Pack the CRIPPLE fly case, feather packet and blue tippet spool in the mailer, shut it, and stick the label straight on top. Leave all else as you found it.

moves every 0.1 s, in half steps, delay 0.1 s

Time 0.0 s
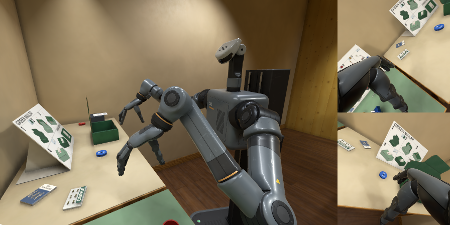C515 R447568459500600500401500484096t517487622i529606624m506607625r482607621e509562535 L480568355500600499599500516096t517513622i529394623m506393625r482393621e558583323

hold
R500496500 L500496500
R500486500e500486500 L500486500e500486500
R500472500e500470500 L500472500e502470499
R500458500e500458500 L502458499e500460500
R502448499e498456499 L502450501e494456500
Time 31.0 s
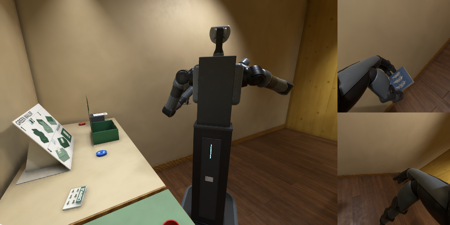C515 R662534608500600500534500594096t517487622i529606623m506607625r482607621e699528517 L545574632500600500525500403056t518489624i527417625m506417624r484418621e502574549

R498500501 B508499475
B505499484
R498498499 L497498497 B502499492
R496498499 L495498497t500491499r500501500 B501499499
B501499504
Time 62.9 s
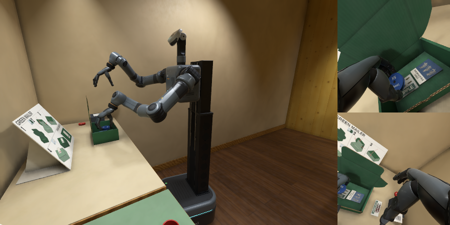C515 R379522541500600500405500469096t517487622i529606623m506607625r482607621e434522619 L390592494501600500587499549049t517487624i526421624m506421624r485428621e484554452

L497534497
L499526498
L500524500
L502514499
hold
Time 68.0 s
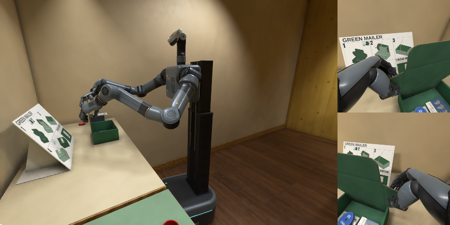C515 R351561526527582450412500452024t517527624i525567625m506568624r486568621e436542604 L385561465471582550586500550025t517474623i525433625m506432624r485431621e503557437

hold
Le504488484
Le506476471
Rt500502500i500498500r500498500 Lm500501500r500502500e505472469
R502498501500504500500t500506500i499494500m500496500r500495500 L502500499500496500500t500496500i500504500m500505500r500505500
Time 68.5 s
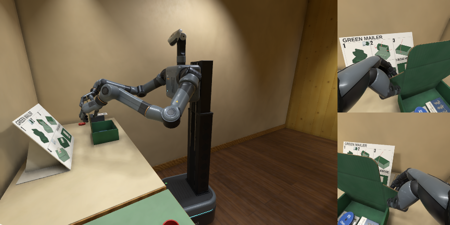C515 R351561526527582450412500452025t517526624i525567625m506568624r486568621e436543605 L385561465471582549586500550025t517474623i525432624m506432624r486432621e503553432

R505500503500512500500r500494500 L504500501500488500500r500505500
R505500503500516500500t500505500i499494500m500496500r500494500 L506500505500484500500t500496500i500504500m500505500r500505500
R507500502500516500500t500505500i499494500m500496500r501494500 L506500506500484500500t500497500i500505500m500505500r500505500
R507500502500518500500t500504500i499494500m500496500r501494500 L506500505500484500500t500497500m500505500r500505500
R507500502500518500500t500505500i499494500m500495500r501494500 L505500503500484500500t500497500i500505500m500505500r501506500
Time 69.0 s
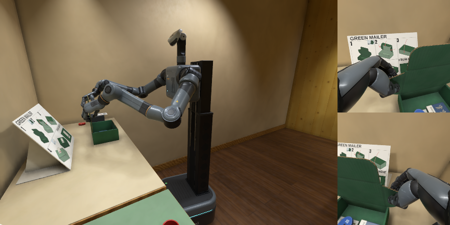C515 R352561527520582446406500465008t517534624i524558625m506561624r486559621e439546608 L386561466465582545579500561012t517468623i525439625m506440625r486440621e504555434

R507500502500516500500t500505500i499494499m500495500r501494499 L506500505500484500500t500496500i500505500m500505500r501506500
R507500502500516500500t500500499m500495500r500499499e510506514 L504500507500484500500t500496500i500505500m500505500r500501500
R507502502500520500500t500500499m500495500 L504500507500480500500t500496500i500505500m500505500r500499499
R509500501500528500500i500499500m500495500 L507500508500474500500t500501500i500505500m500504500
R513500500500534500500t500502500m500501500 L507500510500468500500t500497499i500501499m500501499r500502499
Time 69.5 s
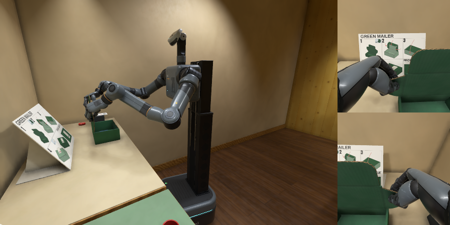C515 R353561527508582443401500486002t516534624i524552624m506554625r486558621e443549611 L387561467456582537564500577003t517466624i524447625m506446625r486441621e503558438

R516500499500536500500t501508498i500498499m500500499 L508500512500462500500t501491497i500503498m500502498r500502499
R516500499500538500500t502513497i500495498m500499499r500497499 L507498515500460500500t502486496i500504498m500503498
R516500497500540500500t502514495i500495497m500497498 L505498517500460500500t502488496i500504498m500504498r500503499
R517500495500540500500t502513496i500494498m500496498 L505500515500462500500m500505498
R517502493500538500500t503512496 L503500518500462500500i500504499m500506498
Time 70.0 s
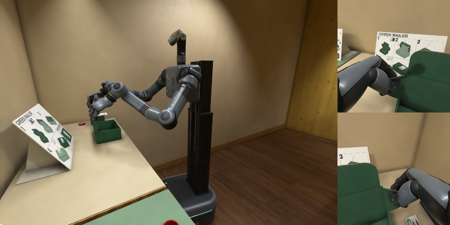C515 R356561528489582444402499519000t515538623i524551624m506556624r486560622e448556609 L389561469446582521536500593000t516463623i524448623m506445625r486440621e497561447

R516502491500538500500 L501500518500460500500t503490497m500506497
R515502489498538499500i499493497 L500498519500460500500i500505498
R519502486498534499500r500496498 L498500521500466500500
R520502483500528500500 L497500524500474500500
R523502474500516500500 L493500531500484500500e471490528
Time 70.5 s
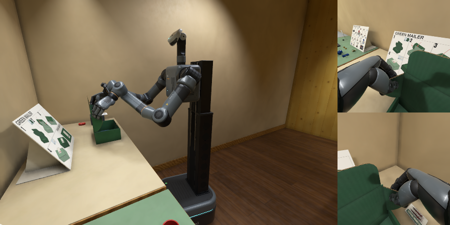C515 R359561527471582450413499549000t516539623i524553625m506555624r487557620e450560601 L389561472442582502504501600000t517461622i524446624m506446624r487444620e489561458

R529502464500506500500t502509497i499490496r500499500 L486500542i499508497e472484517
R534508473497500503500i499490496m500497499 L496506541499500504500t501493498i499508497m500504499e490494507
R539516490494496508500 L516512537497504509500e515514508
R540524502493494511500t498508497i499485495m500501501 L526520536493506512500t498491497m500503499e531528507
R539530505493494511500t499510497m500499500 L527528534493506512500e532528503
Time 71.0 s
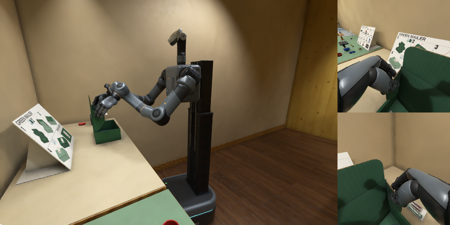C515 R367562526463577449416495553001t519540623i525561627m506553623r487556620e455564603 L392562479437578496499505600001t520460623i525438626m506447625r487444620e489562460

R537536503493494511500 L524532530493506512500e532524496
R532542503493494511500 L521538527495506512500e532520496
R530548501493494511500 L518542526495506510500e532518494
R527550500494494508500 L518546524495506510500e530516495
R521552502495488510500 L514546519492512509500
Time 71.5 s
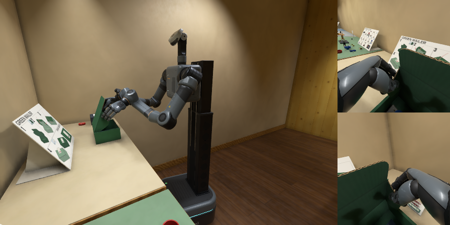C515 R375568530454568443416488554001t518540623i525561627m506553624r487556620e469570612 L401569484427568491498512599001t519460623i525437626m506447625r487444620e498568459

R516550505497480511500e540498548 L514546512492520507500
R515546508499476511500e532490551 L516542510489524505500
R514542506502474512500e528488544 L515538508489526505500
R509540503502474512500 L511536507489526504500
R508538500503476510500 L508534506490524503500t501490496m500502499
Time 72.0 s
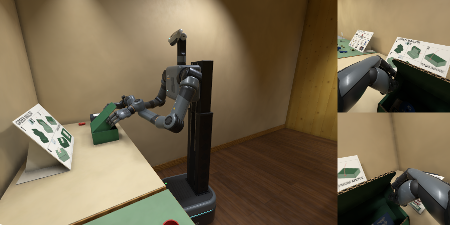C515 R379578534456561434411476537002t518538624i525562627m506552623r487556620e478568623 L406578485421561497515524596003t518462623i525438626m506447624r487444620e508569449

R505530496502482506500 L502526506494518500500
L498516507
hold
L495508506501506498500
R501510491
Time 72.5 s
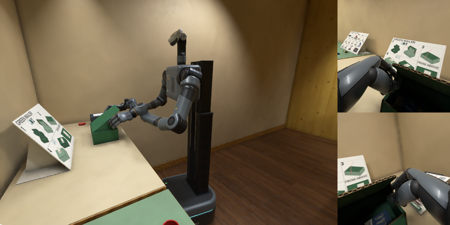C515 R379580534457559432410473534003t519537624i525562627m506552623r487556620e481568625 L406580485420560499519526595003t519463623i525438626m506448624r487444620e511568447

Rt499511496i499485496 Lt500490496i499513496m500500499
Rt500505498i499493498 L493506504t500495499i499506499m500500499
R501508491t500499500i500500499 L493504504t500501500i500499500m500500501
R500506492t500499500i500501500m500501500r500501500 L493502504m500499501r500499500
R500504492t500498500i500501500m500502500r500502500 Lt500502500i500499499m500498500r500498500
R500502494t500497500m500503500r500503500 L497500503t500503500i500500499m500498499r500497500
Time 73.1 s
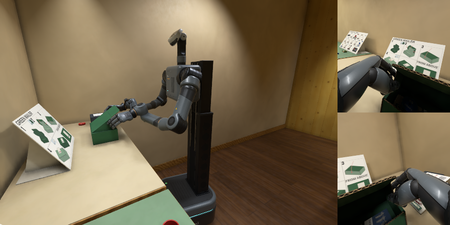C515 R379580534458560432409474533007t519536624i525566628m506553624r487556620e481568625 L406580486420560500520526595007t520464623i525434627m506447625r487443620e511568447

R501500496t500496500i500500499m500504500r500505500 L499498502t500504500i500499499m500496500r500495500
R501500498t499491500i501506499m500511501r499510500 L498498501t499510500i500497498m500487500r499490500
R499500498t498487500i501509497m500513501r499513501 L498498501t498514500i501493498m500482501r499490500
R507502504t498486500i501511497m500514501r499511501 L507500504t498518500i501488498m500482500r499487501
R518502511t499491500i501505497m500511501r499508500 L520502511t498518500i502484498m500484500r499484501
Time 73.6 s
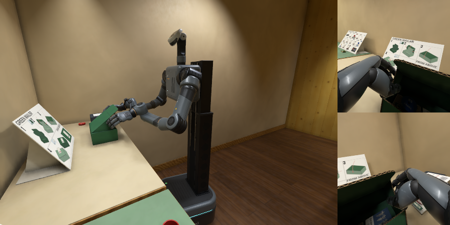C515 R380580533459560432409474532029t518525624i526575626m506566624r485569621e481567626 L406580486420561501521526594031t518476623i526426624m506431625r486432620e511568447

R526500517i500499499m500507500 L528498517t499519500i501485500m500483500r498480501e510502499
R528494517 L530494516t500518500i501487501m500481500r498480500e510502497
R518488526i500497501 L535486500t500517500i501486501m500481500r498483499e519500488
R506480540 L544478478t500515499i501490501m500483500r498483499e535494472
R501468550504498501500 L543474462501506496500r499490500e545482457
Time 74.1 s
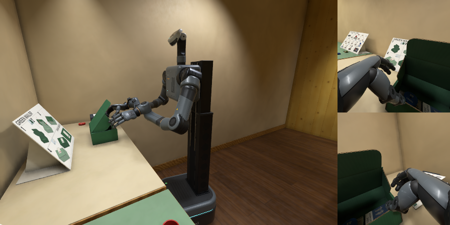C515 R385578539459561432409474532040t517518624i526576624m506575624r485575621e486565632 L414578488421561501521526594087t517505624i528401625m506402625r483403621e516568444

R501458552511498503500 L535476456504514493500i500496499e551470442
R506452534520500504500 L517484459505524488500r500499500
R513450509528500508500e464454532 L497492463505530484500
R517450493535498510500e454458520 L487500464507534481500
R518452490536498510500e453464510 L486500467507534483500
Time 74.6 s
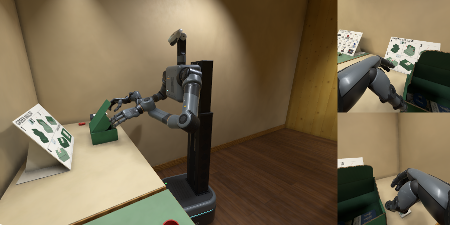C515 R388565547456571445410463524040t517518624i526575625m506575624r485575621e481552642 L419574477431570521545518588096t517511622i529396624m506395625r482395621e526557428

R520452490536498510500e453466504 L486498467505534484500
R520450490535498510500e452470500 L486498469505534484500
R520450490535498510500e452472494 L484500469507534481500
R520452490535498510500e453476489 L484500467507534481500
R522454477531494513500e452484481 L483500465505534484500
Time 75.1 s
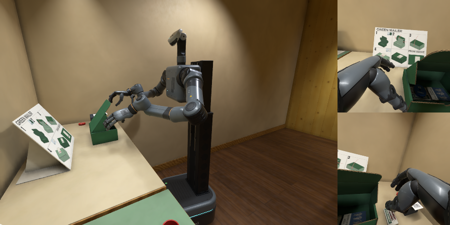C515 R393554545450580467413451510040t517518624i526575625m506575624r485575621e468544642 L416574471452577542570505572096t517511622i529396624m506395625r482395621e530539415

R527458458527490519500e453498470 L484500467505534484500
R532464440518484524500e460510464 L484500467507534481500
R532472427508480527500e467516462 L484500467507534481500
R530478420502478527500e473520460 L482500468505532482500
R532478419500476527500e476520457 L482500468505532482500
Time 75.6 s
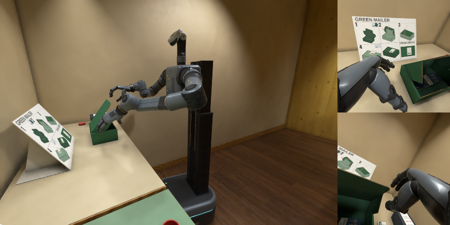C515 R400544531438574474426434490040t517518624i526575625m506575624r485575621e458547633 L412574463481579558588488546096t517511622i529396624m506395625r482395621e525521410

R532480419502476529500e475518460 L482502468505534482500
R532480419502476529500e475514458 L482502470505534482500
R527480425499478525500e478510461 L481502472507534481500
R522484437500480521500e482508468 L478506475507534481500
R515492460500486515500e488504481 L456518494506528486500
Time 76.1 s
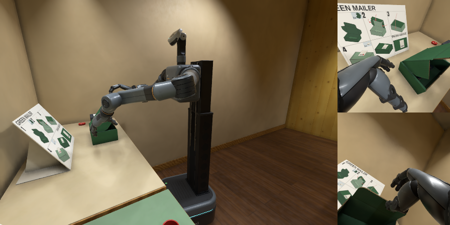C515 R407538510427557462448418476040t517518624i526575625m506575624r485575621e451551621 L408575455513577563594471516096t517511622i529396624m506395625r482395621e511516412

R506496486 L428536518503520491500
L422546532
R497500503 L433542533498504499500
L458526521
L483510507
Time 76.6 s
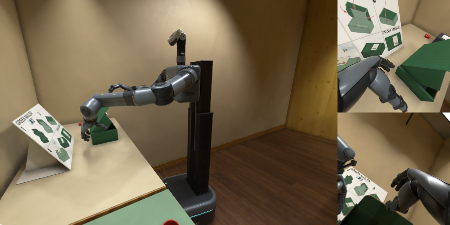C515 R408537506427554459453416474040t517518624i526575625m506575624r485575621e450551621 L391584461526573562593465502096t517511622i529396624m506395625r482395621e490525424

hold
hold
hold
hold
hold
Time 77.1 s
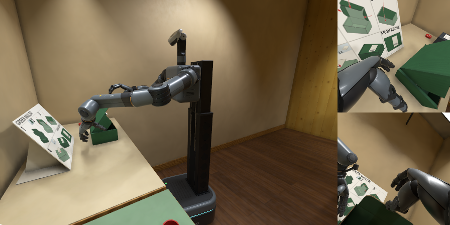C515 R408537506427554459453416473040t517518624i526575625m506575624r485575621e450551621 L391584461525574562594465503096t517511622i529396624m506395625r482395621e490525424

hold
R493518498497498505500t500504500i500497500m500497500r500498500 L493508517500498500500
R484538495496498507500t500506500i500495500m500495500r500496500 L481518535
R477546492496498507500m500495500r500496500 L475524547500498500500
R474542489t500501500i500498500m500499500r500495500 L475524547
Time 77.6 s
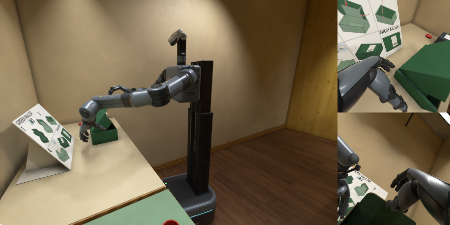C515 R406542505425551458456414475033t517522624i526572625m506571624r485572621e452552621 L388587465525574562594465504096t517511622i529396624m506395625r482395621e487527427

R474540485498498501500t500504499i500498500m500499500e498502492 L484520543500498500500
R478534484t500502500i500498500m500498500r500499500 L494514535
R487520491t500503500m500499500r500499500 L506506525
Rt500508498i500496499m500497499 L515502516
Rt499500500i500499500m500499500 L512500507
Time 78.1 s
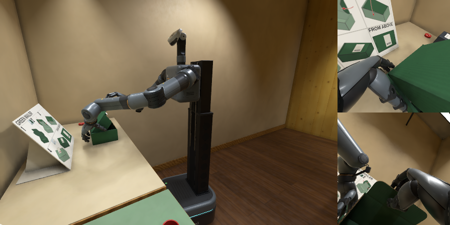C515 R400550503425550456457413475026t517526624i525569625m506569624r485569621e452553620 L386591475524574563594465505096t517511622i529396624m506395625r482395621e485529429

Rt500498500
Rt500496501
hold
R500500500
R500500500499500502500t500505500i500495500m500495500r500496500
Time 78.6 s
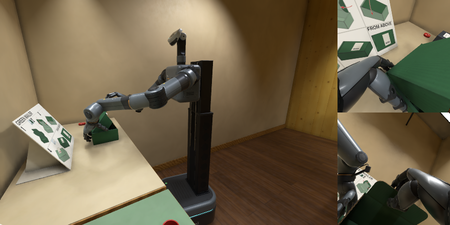C515 R400550503425550456457413475026t517526624i525568625m506568624r486568621e452553620 L387591475524574563594465505096t517511622i529395624m506395625r482395621e486529429

R502502499496500507500
R502504501495500510500t500505500i500495500m500495500r500496500
R502504501493500511500t500504500i500495500m500495500r500496500
R505504503493500511500t500504500i500495500m500495500r500496500
R505504503493500512500t500504500i500495500m500495500r500496500
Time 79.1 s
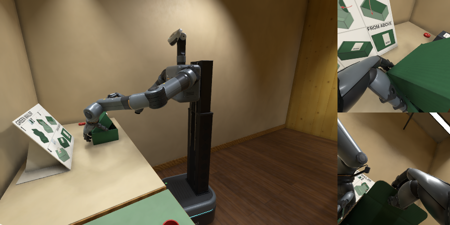C515 R400551503422542454464409479012t517532624i525561625m506561625r486562621e453554620 L387591475524574563594465505096t517511622i529395624m506395625r482395621e486529429

R502504501493500512500t500504500i500495500m500495500r500496500
R502504501493500511500t500504500i499495500m500495500r500496500
R502504501493500511500t500505500i500497500m500499500r500495500
R502506501495500510500t500501500m500499500r500495500
R505508503493498511500t501511496i499492497m500496498r500499499
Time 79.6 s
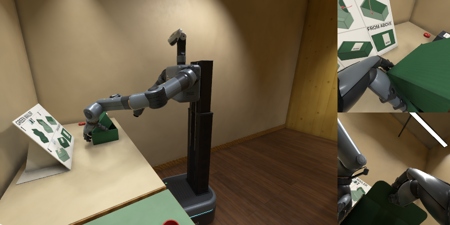C515 R401551503417530452474405485003t517536624i524556625m506556625r487557621e453555619 L387591475524574563594465505096t517511622i529395624m506395625r482395621e486529429

R506514505491498513500t503523490i499485494m500492496r500496498
R507518504489500518500t505532484i498481491m500490495r500495498
R508524506486502523500r500496498
R510530505484500524500r500496498
R507534504486500523500 Li500502501
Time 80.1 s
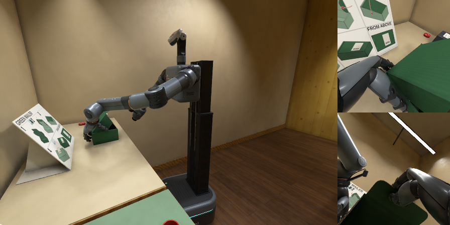C515 R404555505414512450490401494000t517539623i524554624m506554624r487556621e454557617 L387591475524574563594465505096t517511622i529394623m506395625r482395621e486529429

R503534503487500521500i499482491
R501534502489500518500 L501500502500500500500
R498534499491500513500 Li499506502
R492534494495500510500 Li499507502m500502500
R489536493496500507500 Li499509503m500503500
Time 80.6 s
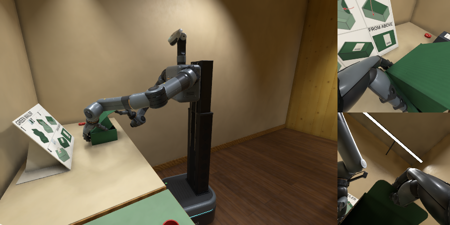C515 R406562506414492450506400504000t517541622i524554624m506555624r487557620e454561611 L387590475523575563594466507096t517511622i529390622m506393624r482395621e486529429

R488538493497500505500t505527487i498481491m500489495 Li499511503
R488532493499500502500 Li499512504m500504500
L504502507i499513504m500505500
Li499514504m500505501
Li498515504
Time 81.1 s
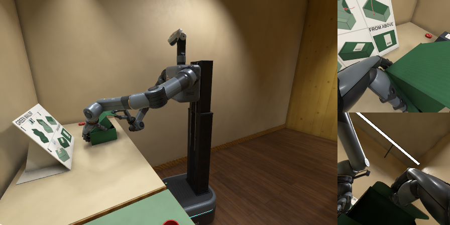C515 R405568505415487450511401506000t517540623i524553624m506553624r487554619e454562607 L387591475523575563594466507096t517512622i529392622m506394624r482395621e486529429

Rt505529485i499483492m500491496r500499500 Li498516504
Li498517504
Li498518505
Li498517504
Li498515503m500499500
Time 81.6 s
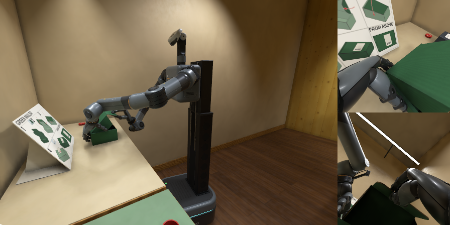C515 R405568505415487450511401506000t516539623i524553624m506553624r487554620e454562607 L386591475523575563594466507096t517511622i529396624m506397625r482395621e486529429

Lm500498500
hold
Lm500498500
Li499513503
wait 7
Rt506530485
hold
hold
hold
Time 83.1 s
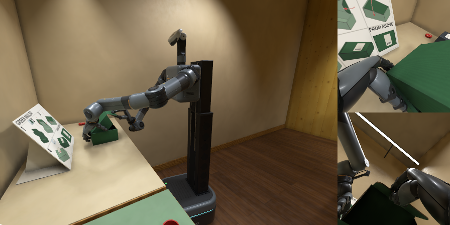C515 R405568505415487449511401507000t517539623i524553624m506554624r487554620e454562607 L387591475523575563594466507096t517511622i529398625m506395625r482395621e486529429

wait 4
Rt507503498i500499500m500507500
Rt510481502
Rt510480502i500499500m500508501r500501500
R495502497t511478501m500514505r500500499
Rt512481497m500514504r500501500
Rt513491497i500498499m500514503r500500501
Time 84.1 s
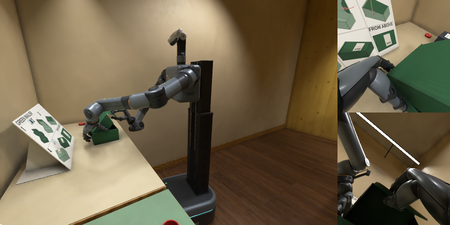C515 R404568505415488449511401506027t530518624i524555625m506567627r487554619e454562607 L387591475523575563594465507096t517511622i528402626m506395625r482395621e486529429

Rt514497497m500512501r500500501
Rt514501497m500512500 Li499508501
Rt514502497m500511500
Rt513502496m500511499
Rt513502496m500511499 Li499508501
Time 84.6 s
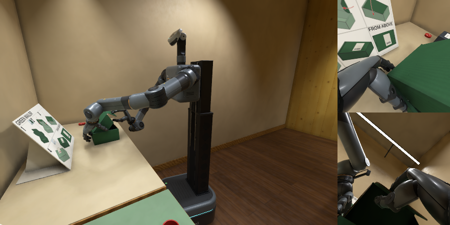C515 R404568505415488449511401506042t553512619i524555624m506587629r487554620e454562607 L387591475523574563594465507096t517511622i528403626m506395625r482395621e486529429

Rt513502495m500511498 Li499507501
Rt513502495m500511498
Rt512502494m500510498
Rt512502493 Li499507501
Rt511502493m500503499
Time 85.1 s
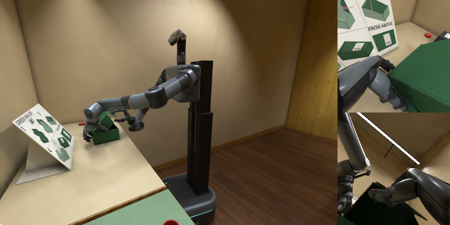C515 R404568505415488449511401506047t573515611i524555624m506604626r487554620e454562607 L387591475523574563594465506096t517511622i528404626m506395625r482395621e486529429

Rt511503492
Rt511503492
Rt510503492
Rt510504491
Rt509504490
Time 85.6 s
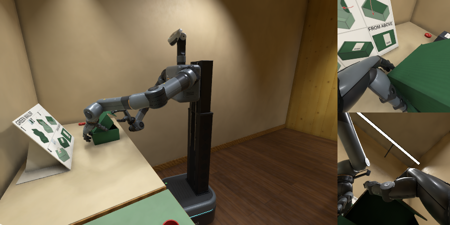C515 R404568505415488449511401506044t591520598i524555624m506606625r487554620e454562607 L387591475523574563594465506096t517511622i528404626m506395625r482395621e486529429

Rt509504490
Rt508504490
Rt507504491
hold
hold
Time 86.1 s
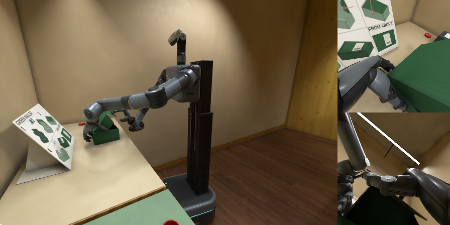C515 R404568505415488449511401506037t604526583i524555624m506606625r487554620e454562607 L387591475523574563594465506095t517511622i528404626m506395625r482395621e486529429

hold
hold
hold
hold
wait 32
R496502499505498490500
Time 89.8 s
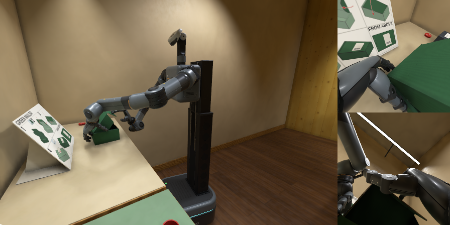C515 R404568505415488450511401506036t605527581i524555624m506606625r487554620e454562607 L387591475523574563594465506095t517511622i528404626m506395625r482395621e486529429

R496502501513496479500
R498504501519496473500
R498504501522494468500
R494500500521496466500
R493496496522500468500e499482532
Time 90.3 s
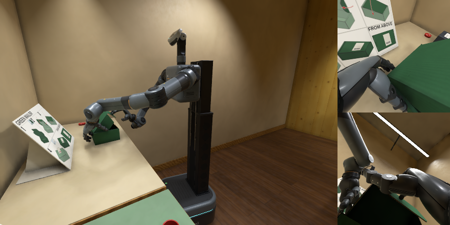C515 R404570505417513446489401493037t605527581i524556625m506606625r487554620e455559617 L387591475523574563594465506095t517511622i528405626m506395625r482395621e486529429

R490494495524500468500
R490494495524500468500
R490494495523500466500
R490494495521500466500
R493494496522500468500e493490504
